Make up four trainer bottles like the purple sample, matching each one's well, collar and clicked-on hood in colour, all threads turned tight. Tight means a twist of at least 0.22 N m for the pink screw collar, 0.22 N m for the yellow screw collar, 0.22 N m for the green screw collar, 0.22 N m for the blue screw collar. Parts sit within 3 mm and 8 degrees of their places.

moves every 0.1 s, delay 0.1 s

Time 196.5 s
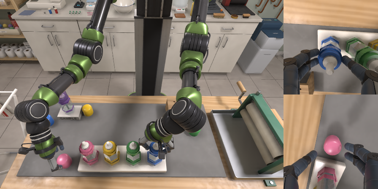C549 R419661302500600500463500593059t500462645i512538646m488538646e439603402 L514647308501600500401501488049t500533645i512467647m488467646e553595395

L501498502499434501500m500498500
L500498501499437501500t500496500i500505500m500505500
L500498501498453501500t500496501i500505500m500505500
L500499500498471501500t500496501i500505500m500505500
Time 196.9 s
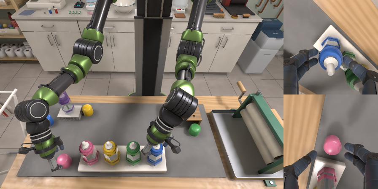C549 R419661302500600500463500593059t500462645i512538646m488538646e439603402 L514646308500600501431501427050t500534645i512466647m488466647e551604403

L500500501499488500500t500500501i500501500m500501500
L500500501500500500500t500491498i500506499m500507499
L501501502500521500500t500482494i500513497m500514497
L501500502500543500500t500478492i500517496m500518496
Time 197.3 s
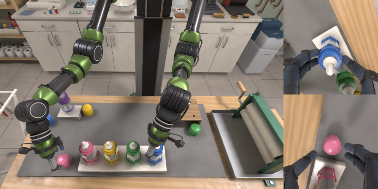C549 R419661302500600500463500593059t500462645i512538646m488538646e439603401 L514646308500600500442500418045t500531645i512469646m488468647e551605404

L501500502500559500500t500482494i500515496m500517496
L500500502500566500500t500482495i500517496m500518496
L500499502500564501500t500483495i500516496
L500499502500560502500t500484496m500517496
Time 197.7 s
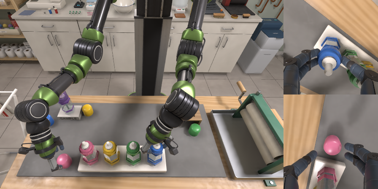C549 R419661302500600500463500593059t500462645i512538646m488538646e439603401 L514647308502600501410502457043t500529644i512469646m488468646e552599399

L500499502500550502500i500515497
L501498502500532502500m500516496
L501498503500515502500t500490498i500509499m500510499
L501498503500502501500t500498500i500501500m500502500
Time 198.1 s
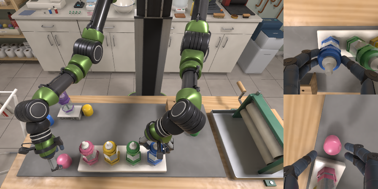C549 R419661302500600500463500593059t500462645i512538646m488538646e439603401 L514647308501600500401501515043t500529645i512470646m488469646e552583389

L501498503500489501500t500501500i500499500m500499500
L501499502500469500500t500502500i500497500m500497500
L501499502500452500500t500503500i500496500m500496500
L501499502500441500500t500503500i500496500m500496500
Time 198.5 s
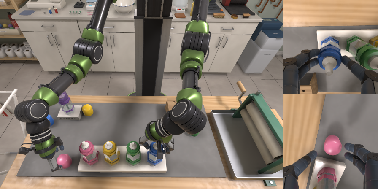C549 R419661302500600500463500593059t500462645i512538646m488538646e439603402 L514647308501600500400501499048t500532645i512467647m488466647e553592394

L501498501499436501500m500498500
L501498501499434501500t500503500
L500498501498441501500t500496500i500505500m500505500
L500499501498458501500i500505500
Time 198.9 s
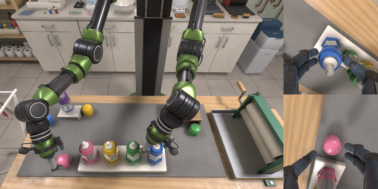C549 R419661302500600500463500593059t500462645i512538646m488538646e439603402 L514647308501600501418502442053t500534645i512464647m488464647e552601401

Li500505500m500505500
Lt500501500i500501500m500505500
L501500501500506500500t500493499i500506499m500505499
L501500501500528500500t500483495i500513497m500512497
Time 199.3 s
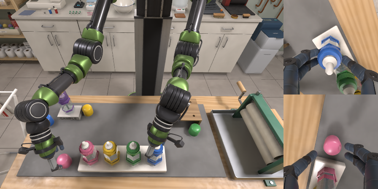C549 R419661302500600500463500593059t500462645i512538646m488538646e439603401 L514647308500600500444500417047t500532645i512468647m488468647e551605404

L501500501500549500500t500474491i500520495m500518495
L501500501500562500500t500477493i500518496m500517496
L500499502500566501500t500479494i500519496
L501499502500563502500t500481495i500518496
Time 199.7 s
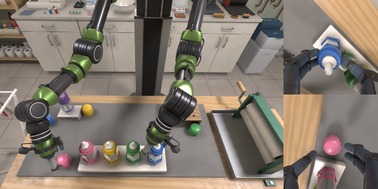C549 R419661302500600500463500593059t500462645i512538646m488538646e439603401 L514647308502600500411502454043t500529644i512469646m488469646e553598398

L500499502500558502500t500482495m500515497
L501499502500545502500i500517496
Lt500483495i500516496m500514497
L501499503500511501500t500491499i500508499m500507499
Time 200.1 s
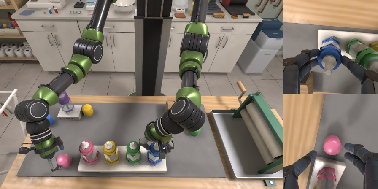C549 R419661302500600500463500593059t500462645i512538646m488538646e439603401 L514647308501600500401501511043t500529644i512469646m488469646e552584390

L501499504500500501500t500499500i500501500m500501500
L501499503500485500500t500501500i500499500m500499500
L501499502500466500500t500502500i500497500m500497500
L501499502500449500500t500503500i500496500m500496500
